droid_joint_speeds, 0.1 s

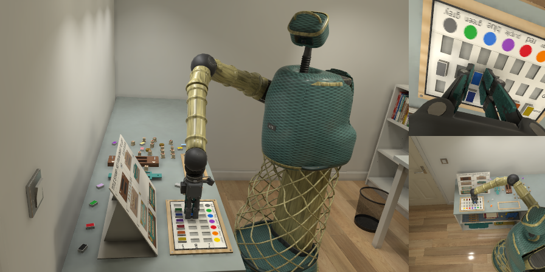R joints 112 -8 45 78 -50 -54 84, 759 218 27, -1 0 -100, 37 93 0, 23. Torso joints 611. Base. Camera 1333 1163 799, -50 -78 -37, -86 50 9

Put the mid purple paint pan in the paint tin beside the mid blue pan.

[0.00, 0.00, 0.00, 0.00, 0.00, 0.00, 0.00, 0.70, 0.000, 0.000, 0.000, 0.00]
